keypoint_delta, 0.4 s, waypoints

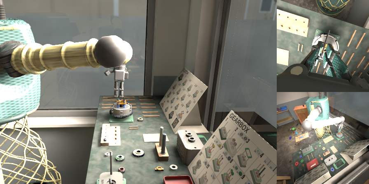R -100 480 1320, -4 100 -2, -8 2 100, 15. Base. Camera 640, 1 33 94, 100 -3 0

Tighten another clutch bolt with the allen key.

R504495465503501518505500488 B500500500
